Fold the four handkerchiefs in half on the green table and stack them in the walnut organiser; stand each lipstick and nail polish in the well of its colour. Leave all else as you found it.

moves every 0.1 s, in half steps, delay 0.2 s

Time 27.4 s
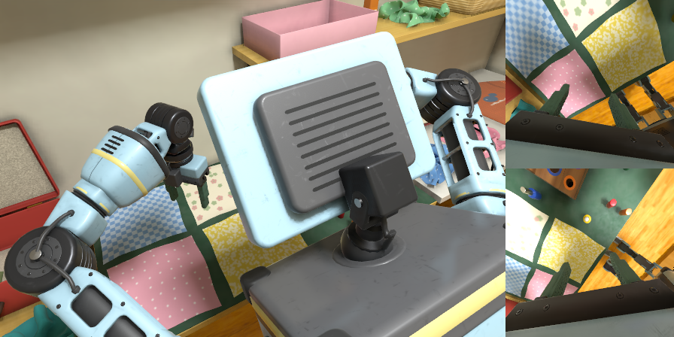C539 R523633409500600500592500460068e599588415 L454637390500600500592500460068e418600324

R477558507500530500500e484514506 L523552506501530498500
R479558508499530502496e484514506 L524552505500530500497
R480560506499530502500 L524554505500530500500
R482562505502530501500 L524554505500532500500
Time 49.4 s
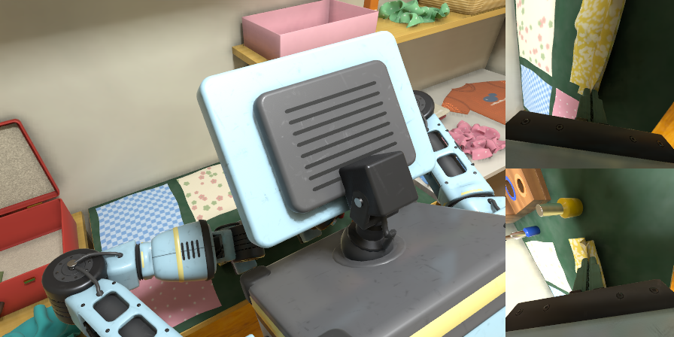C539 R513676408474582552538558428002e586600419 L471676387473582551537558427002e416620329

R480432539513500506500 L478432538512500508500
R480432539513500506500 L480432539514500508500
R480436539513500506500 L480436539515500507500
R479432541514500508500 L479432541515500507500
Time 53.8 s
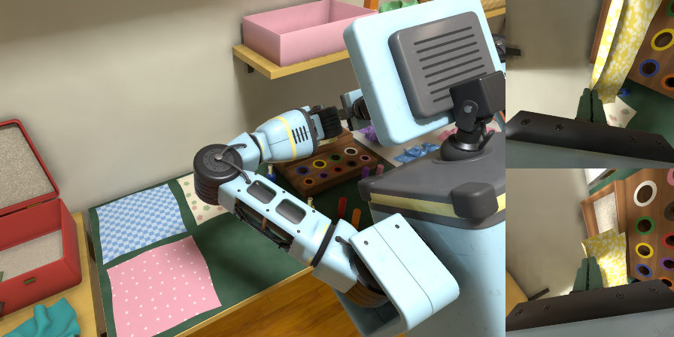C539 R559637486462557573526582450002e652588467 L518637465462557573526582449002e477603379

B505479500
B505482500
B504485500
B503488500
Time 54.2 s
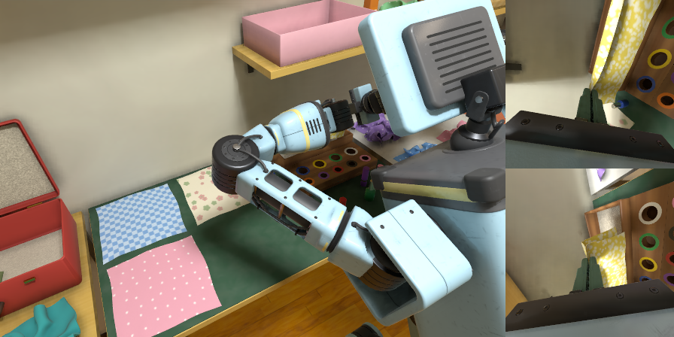C539 R566637492462557573526582450002e658588473 L525637471462557573526582450002e483603384

B502492500
B501496500
hold
hold
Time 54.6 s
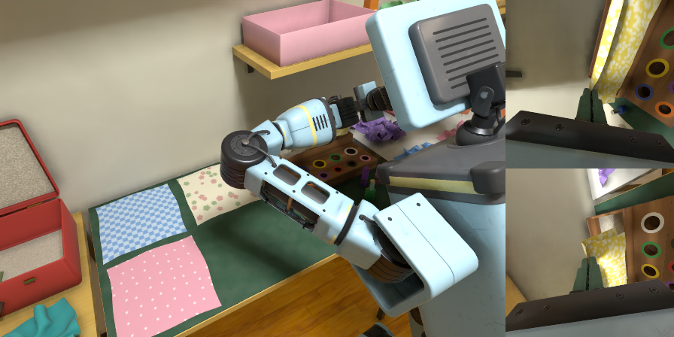C539 R570637495462557573526582450002e662588476 L529637474462557573526582449002e487603388

hold
hold
hold
hold
hold
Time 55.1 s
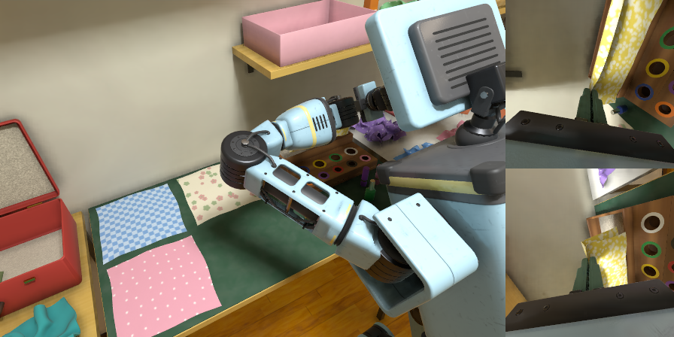C539 R569637495463557573526582450002e662588476 L528637474462557573526582450002e487603388

R498500505 L498500505
R494500513 L494500513
R489502524 L489500524
R484502535 L484500535
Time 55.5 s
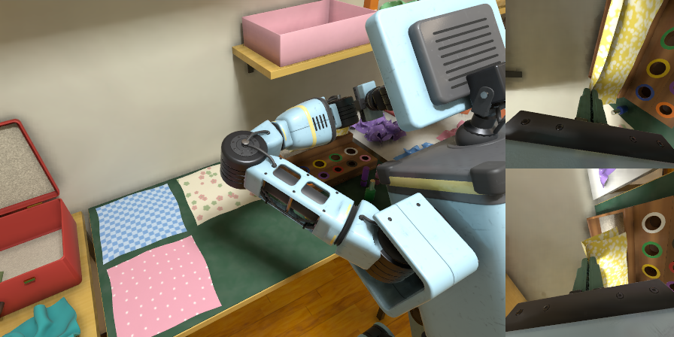C539 R569637496463557573526582450002e662588477 L528637475462557573526582449002e488603388

R478502547 L478502547
R475500555 L477502555
R474502556 L475502559
R474504556498500499500e484510501 L474502556500502500500e512502521
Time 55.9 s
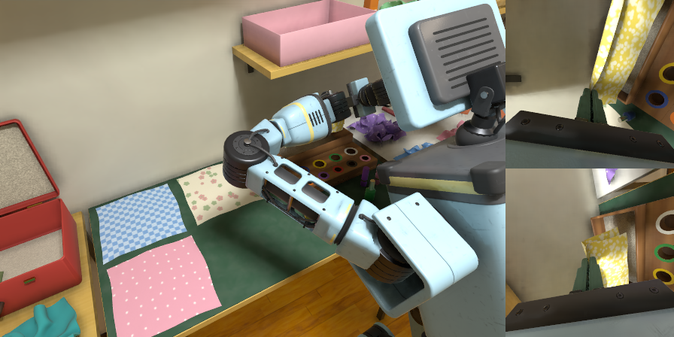C539 R565637504463557573526582449002e661590477 L524637483462557573526582449002e488604390

R476506557e482508501 L475506555
R477510555 L477510555
R480518554 L480520554
R480526553 L480526553
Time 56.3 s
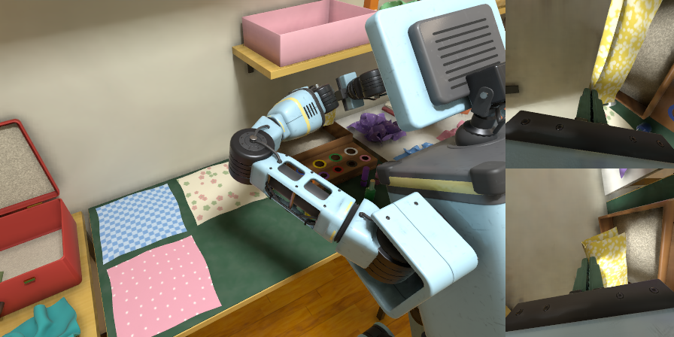C539 R559639518463558573526581448002e655594478 L518638497463557573526582449002e492606396

R482532549 L480532548
R481536542 L482536544500500500500
R483540538498500499500 L483540538497500497500
R482544534495500498500 L482544534495500496500e517518521
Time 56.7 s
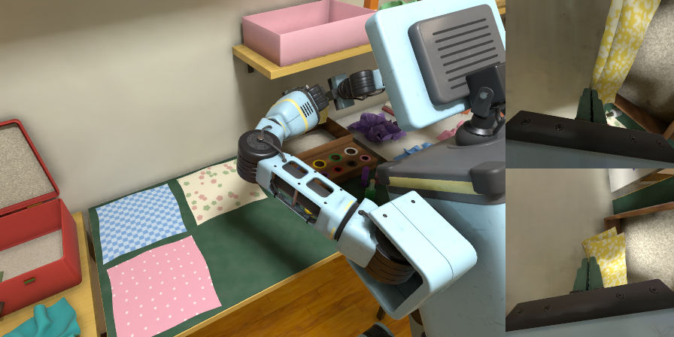C539 R555645529463558573526582448002e651600480 L514645508463558573526582449002e496611401

R486544526491500496500 L486544526491500496500
R492544518487500494500 L493544516487500494500
R498540505487500494500 L498540505487500494500
R502536496487500494500 L501536498487500494500
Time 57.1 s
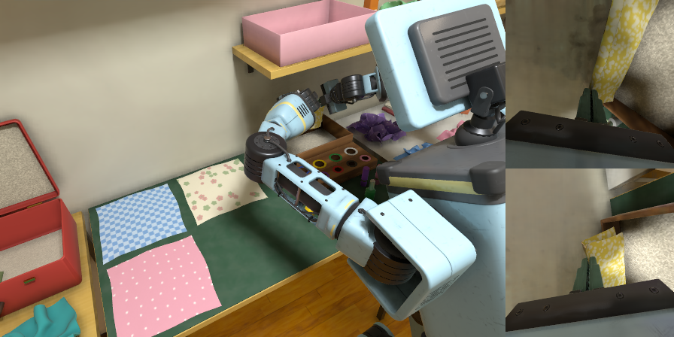C539 R552655535465564569529577443002e645606480 L511655514465564569529577443002e500615405

R504530491487498494500 L504530491488500492500
R506524487487498494500 L508526488486500492500
R508520482487500494500e498496499 L508522482487500494500
R512518475488500492500 L513518475489500495500
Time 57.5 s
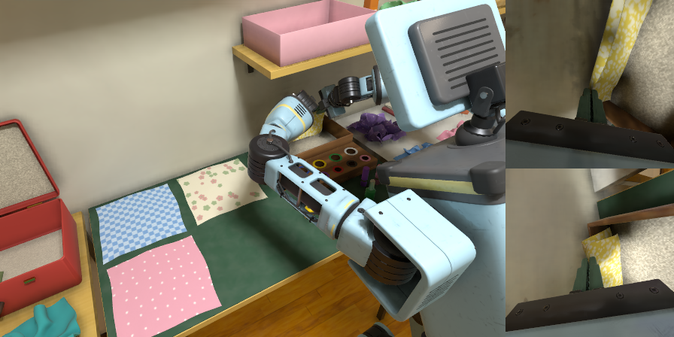C539 R553661534467570563532571437002e644608480 L512661513468571563532571437002e501617407

R515516472488500492500 L514516469489500495500
R516518470487500494500 L516516470487500494500
R515518472489500495500 L514518474487500494500
R514520474490500493500 L514520474488500492500
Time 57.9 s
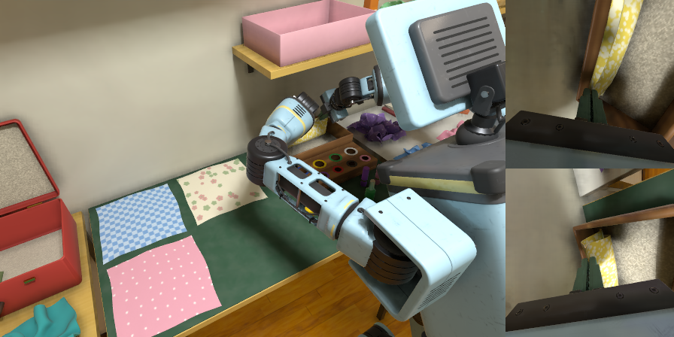C539 R556665527471578555536562431002e645608480 L515665506471578556535563431002e499618405

R513524475487500494500 L512522475488500492500
R512524475487500494500 L513524477487500494500
R512524479487500494500 L512526479489500495500e497500497
R511524481490500493500 L512526479489500495500
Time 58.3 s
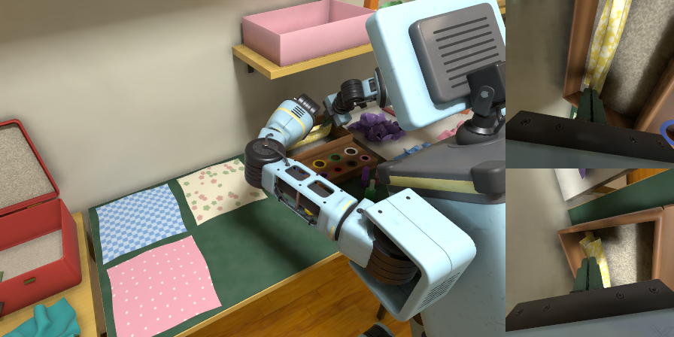C539 R559670522475584549538555426002e647609481 L518670501475584549538555425002e498619405

R510526483492500494500 L508526482489500495500
R507526484491500496500 L509526484491500496500
R507528485491500496500 L507526485492500494500
R506526487491500496500 L507524485494500495500
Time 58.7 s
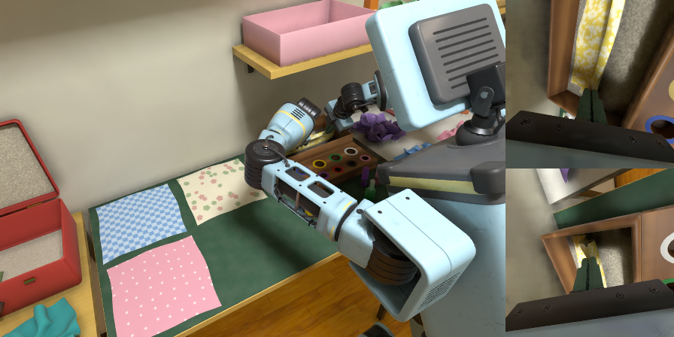C539 R561676518478588542540548422002e647611481 L520676497478588542540548422002e498620405

R505522489 L505522489495500498500
R503516493496500498500 L503518493495500498500
R504512495496500498500 L502512496
R501508498 L501508498498500499500
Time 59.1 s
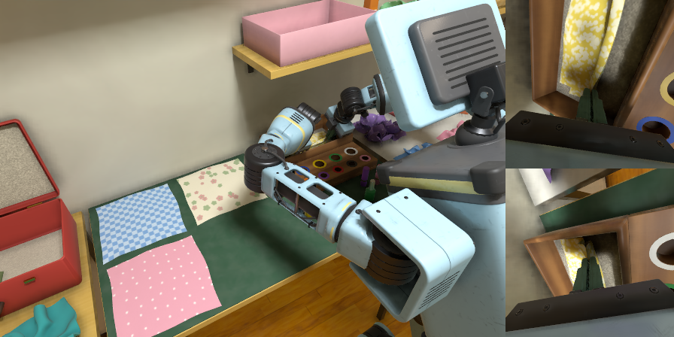C539 R562680516480590539541544420002e647613482 L521680495480590539541544420002e498622404

hold
R500502500
hold
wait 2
R501500498496500498500 L501500498498500499500
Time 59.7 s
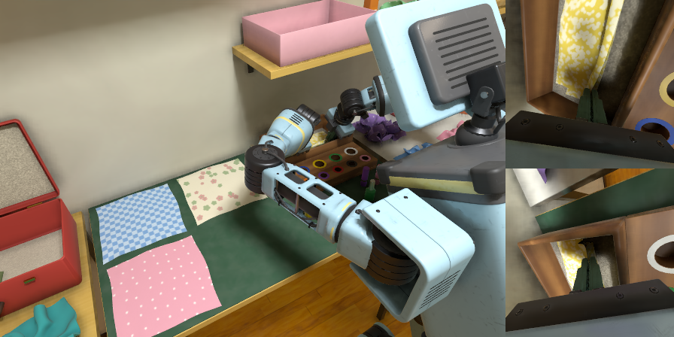C539 R562681515480591538541542419002e647614482 L521681494481591538541542419002e498623405

R502500495495500496500 L502500496495500498500
R503500493492502494500 L505498494491500496500
R504498491489502495500 L507498490487500494500
R505498489487500494500 L505500489487500494500
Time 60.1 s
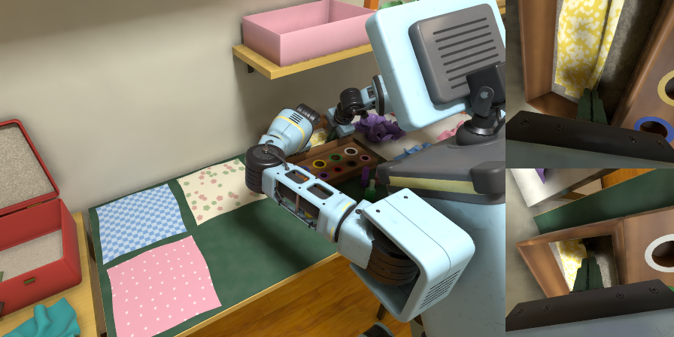C539 R563681514483592534542538418002e646614481 L522681494482592534542539418002e499623405

R505500489486500492500 L505500489488500492500
R505500489486500492500 L505500489486500492500
R505500489487500494500 L507498490485500493500
R504498491489500495500 L504498491489500495500
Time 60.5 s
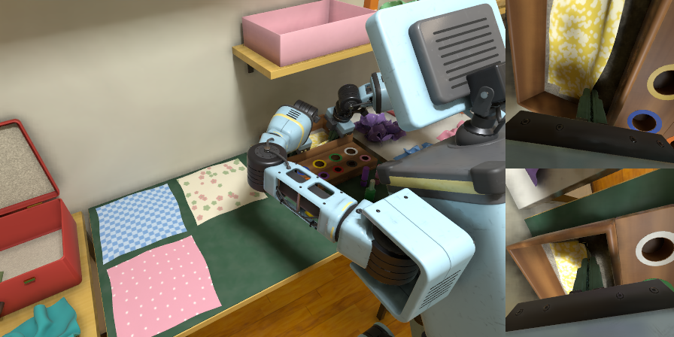C539 R564681512488596525543528414002e644614481 L523681491487596525544528415002e500623406

R502498495493500497500 L502498495495500498500
R502498496
R501500498 L501500498498500499500
hold
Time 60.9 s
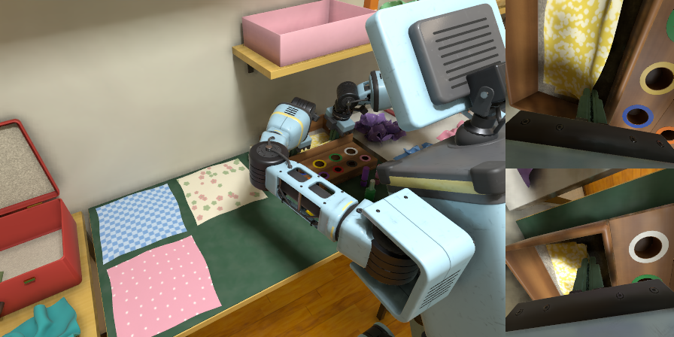C539 R564681511490597520544522413002e643615481 L523681490489597520544523413002e501623407

L502500501
hold
L501500498498500499500
L500498496495500498500
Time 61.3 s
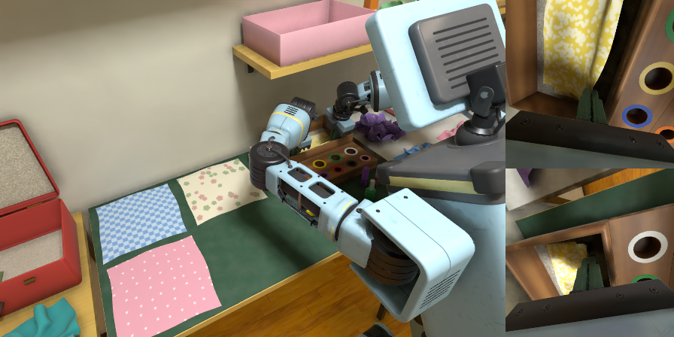C539 R564681511490597520544522413002e644615481 L524681490490597520544522413002e501623407

L501496494491500496500
L503496493490500493500
L503494493488500492500
L502494492487500494500
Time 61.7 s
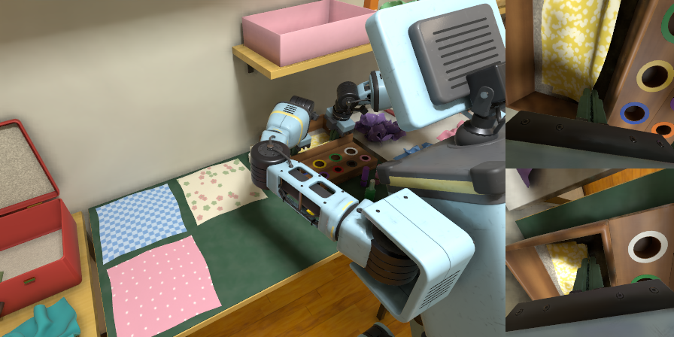C539 R564681511490597520544522413002e644615481 L524680489492598515545517412002e502623408

L502496495489500495500
L502498496493500497500
hold
L499500497
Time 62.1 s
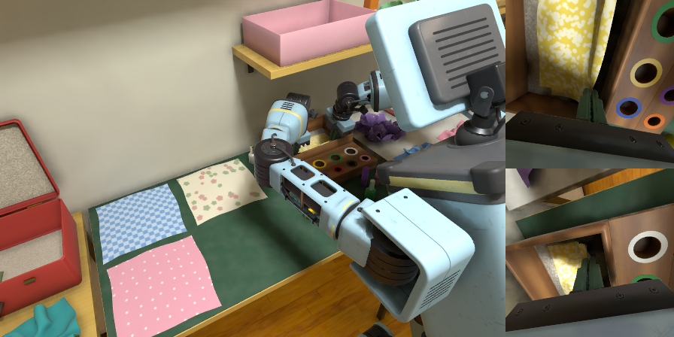C539 R564681511490597520544522413002e644614481 L524679487497600507545508411002e504623410

hold
hold
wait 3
R500500500500500500515 L500500500500500500515
R500500500500500500506 L500500500500500500506
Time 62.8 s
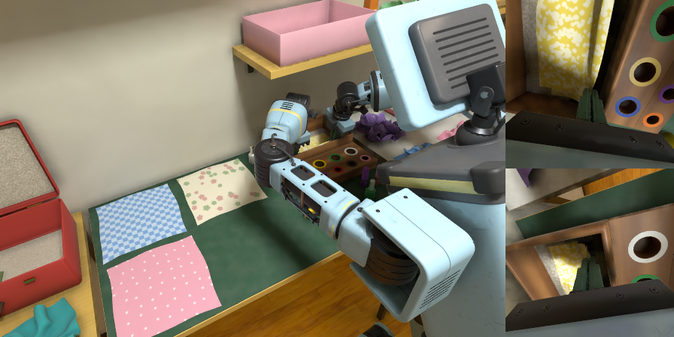C539 R564681511490597520544522413002e644615481 L524679487497600507545507411002e504623410

hold
hold
R500500500500500500507 L500498500500500500507
hold
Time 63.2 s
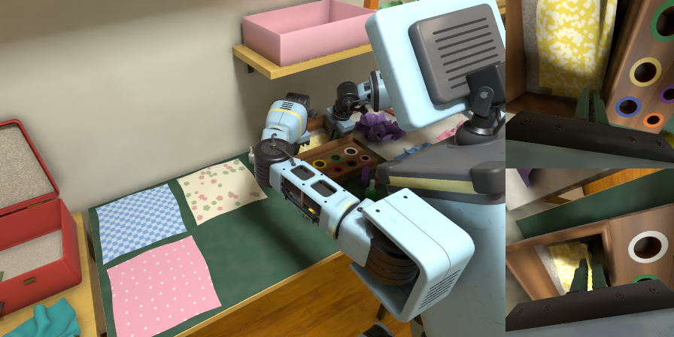C539 R564681511490597520544522413006e644615481 L524679487497600507545507411005e504623410

hold
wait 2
R500498500
R500496500 L500496500
R501486498500500500504 L500488500500500500504
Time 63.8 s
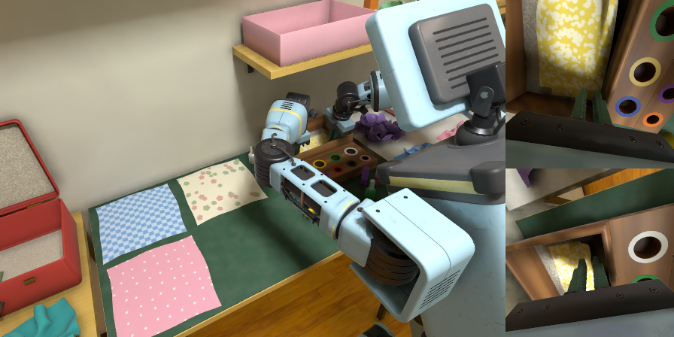C539 R564681511490597520544522413013e644615481 L524679487497600507545507411012e504622410

R501476498 L500478500e500484500
R502464496500500500497e501472498 L501468498e500478500
R503456493e504468495 L501460498e501476498
R504448491 L501454498e504474502
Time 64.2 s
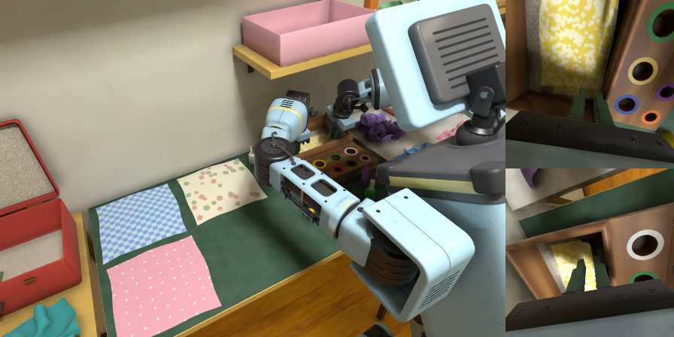C539 R564677510490597520544522413015e644611481 L524675487497600507545508411016e504620410

R506450492500500500507 L502454496500500500504
R508452488 L504454491504500502500
R510452483500500500505 L507456485507498503505
R511450476502500501500 L508454482513498506500
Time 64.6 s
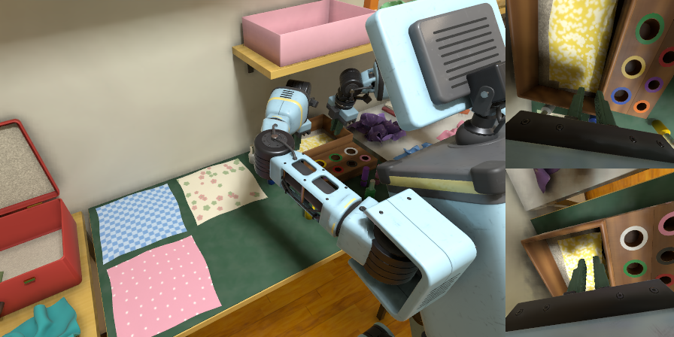C539 R565667509490597520544523413020e646605480 L525666487496600507545508411020e503614409

R512452473504500502504 L513454477514500508503
R514460474504500502500 L513460475514500508500
R513468477 L510468478515500507500
R507480484 L507478485509500504500
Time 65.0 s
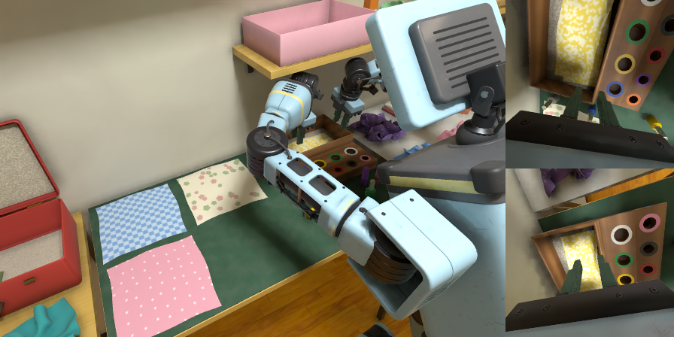C539 R568656504489597522544525414029e651599479 L527656482491598516545518413028e498610403

R504486491500500500500 L504486491505500502500
R502494496 Le498488495
R501498498500500500504 L501500498500500500505
L500500500
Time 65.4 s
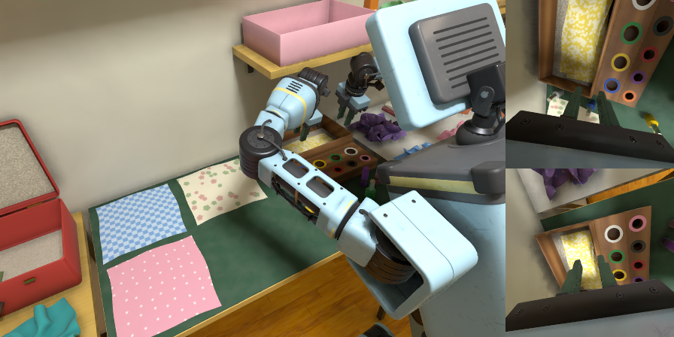C539 R569652501488597523544526414029e652597479 L528652479488597523545526414028e496607400

R500500500500500500497 L500500500500500500497
hold
hold
R506502492500500500503 L504502491498500499503
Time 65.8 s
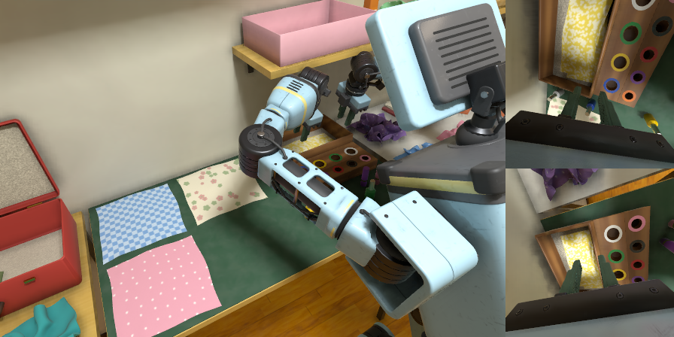C539 R569652500488597523544525414030e652597479 L528652479488597523545526414031e496607400

R510506483498500499511 L510506483496500498510
R515508472495500498500 L515510472495502498500
R519510463494498495507 L519512463495502498508
R523512460494498495500 L521512459495500498500
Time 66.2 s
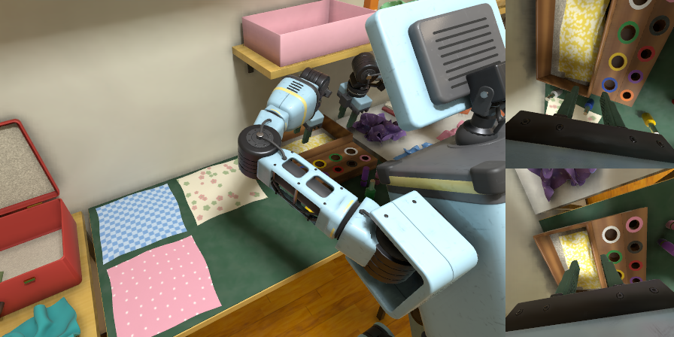C539 R571653498489597522544524414041e654597479 L530652477489597521545524414041e495607399

R522512462495500498504 L520510461493500497504
R519510469495500498500 L519508469
R513506477495500498500 L513508477495500498500
R506504487 L506504487
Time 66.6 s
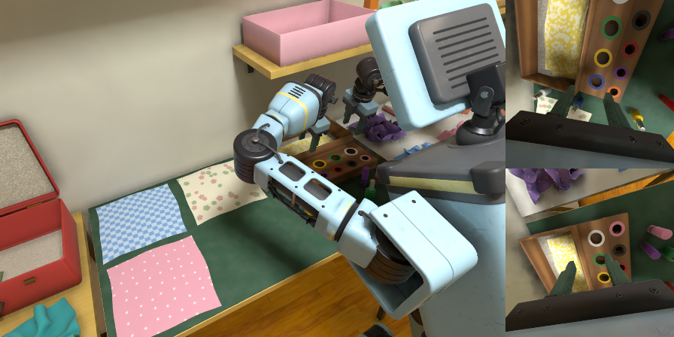C539 R576655489491598518545520413052e658598480 L534655468491598517545519413052e493608397

hold
L500500500
hold
hold
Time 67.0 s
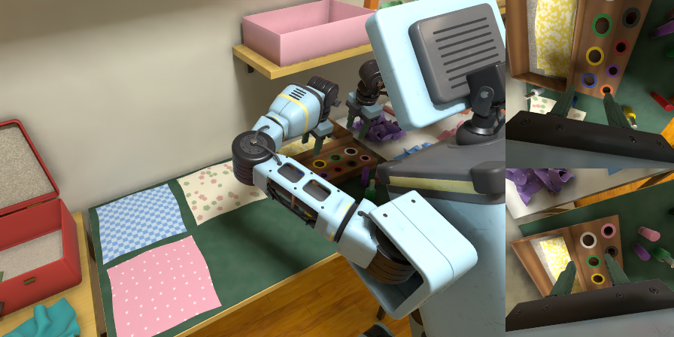C539 R577656487492598516545517413052e658598480 L535655466492599515545517412052e493609397

B500502500
B500505500
B500509500
B500512500
B500516500
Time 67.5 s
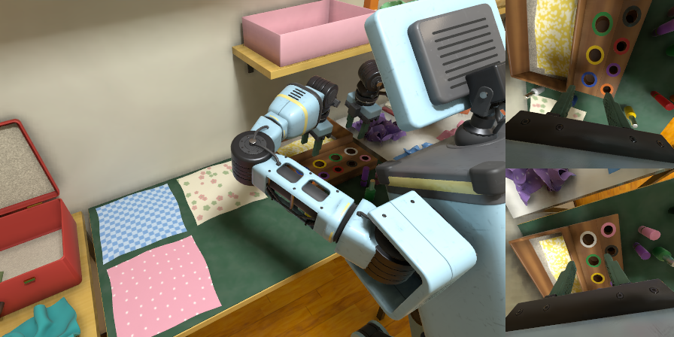C539 R575656486492598516545517413052e656598479 L534655465492599515545517412052e491609396

B500519500
B500522500
B500525500
B500528500
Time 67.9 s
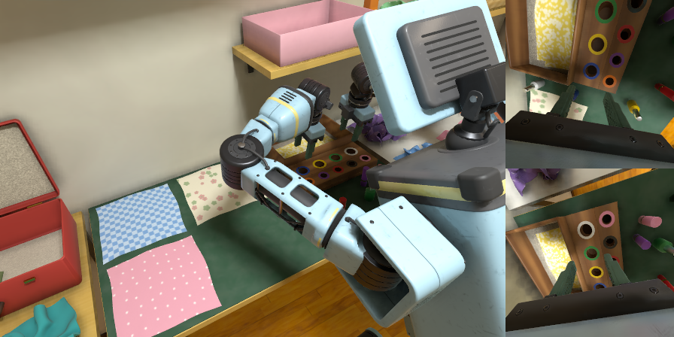C539 R569656483492598516545517413052e651598477 L528655462492599515545517412052e486609394

B500530500
B500532500
B500534500
B500536500
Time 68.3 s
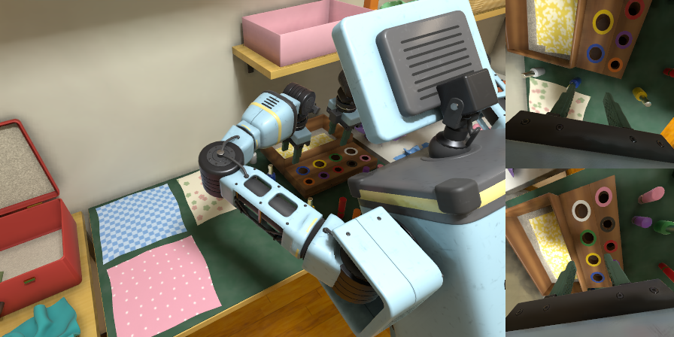C539 R557656477492598516545517413052e638598470 L515655456492599515545517412052e472609387

B500537500
B500538500
B500539500
B500539500
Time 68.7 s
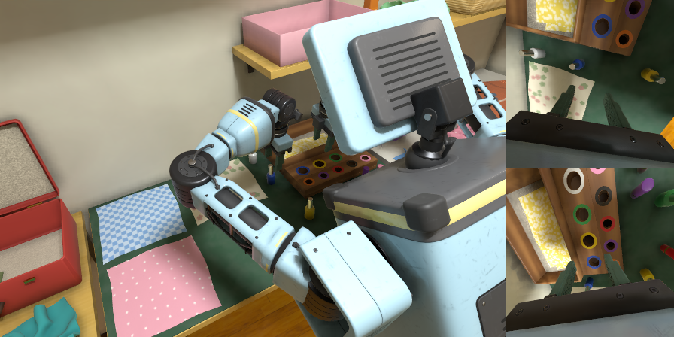C539 R542656469492598516545517413052e624598462 L501655448492599515545517412052e458609379

B500539500
B500539500
B500538500
B500537500
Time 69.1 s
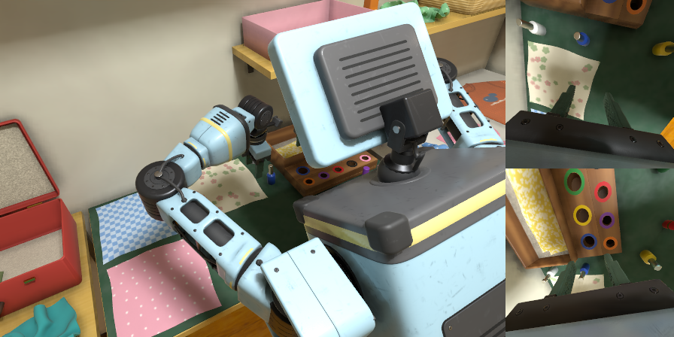C539 R527656462492598516545517413052e609598454 L486655440492599515545517412052e443609371

B500536500
B500534500
B500532500
B500529500
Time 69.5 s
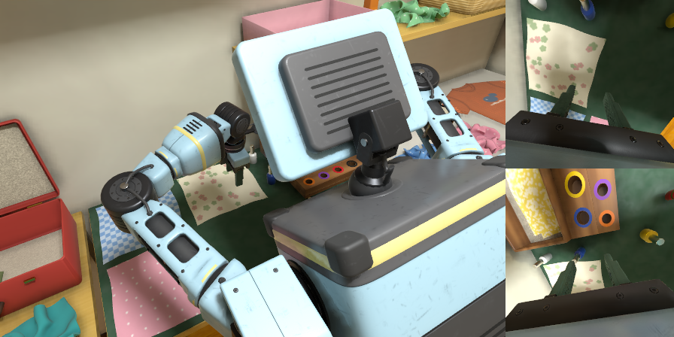C539 R513656454492598516545517413052e595598447 L472655433492599515545517412052e429609364

B500527500
B500525500
B500522500
B500518500
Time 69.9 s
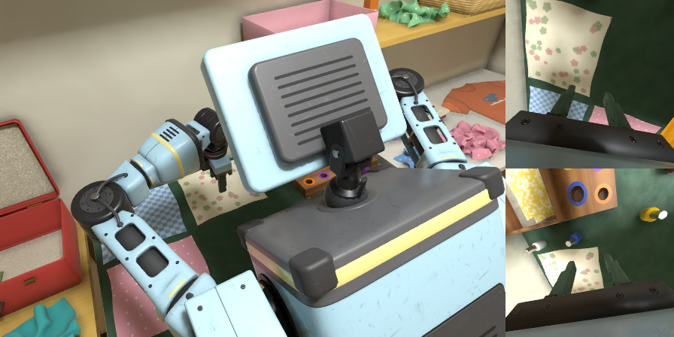C539 R503656449492598516545517413052e584598442 L461655428492599515545517412052e419609359

B500515500
B500512500
B500508500
B500505500
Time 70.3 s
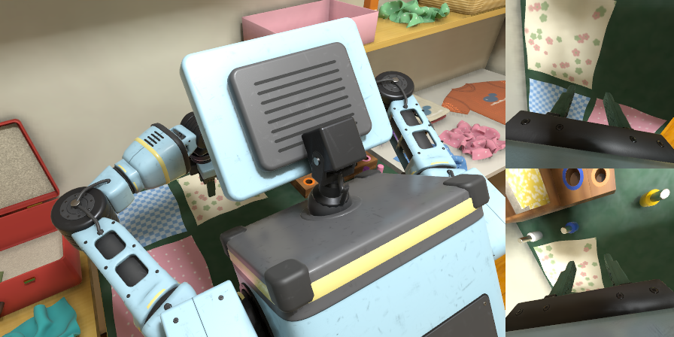C539 R497656446492598516545517413052e578598439 L455655425492599515545517412052e413609356

hold
hold
hold
R498502505 L498502505
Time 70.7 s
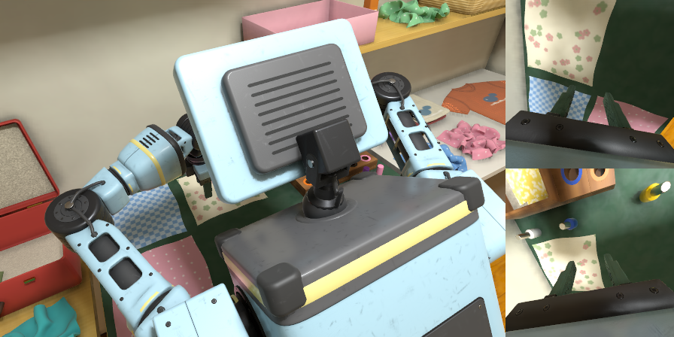C539 R496656445492598516545517413052e577598438 L454655424492599515545517412052e411609355

R492506512498500499500 L492506512498500499500
R486512522495500498500 L485512524496500498500
R481516533493500497500 L481516533495500498500
R476524542493500497500 L476524542493500497500
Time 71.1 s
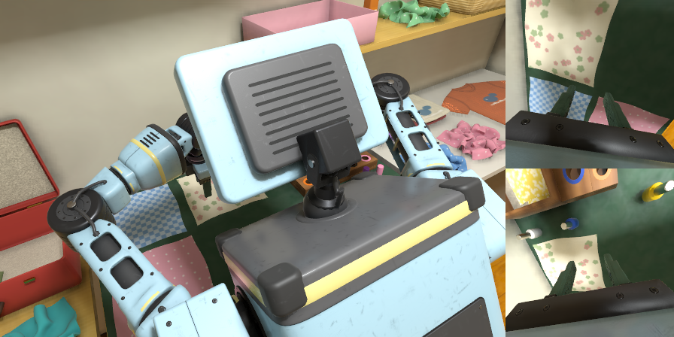C539 R494657448493599514545516412052e575599438 L452657427493599514545516412052e412610356

R472530547493500497500 L474530547493500497500
R472536547493500497500 L473536549494500495500
R473538545493502497500 L472536547494500495500
R476540542495500498500 L475540541493500497500
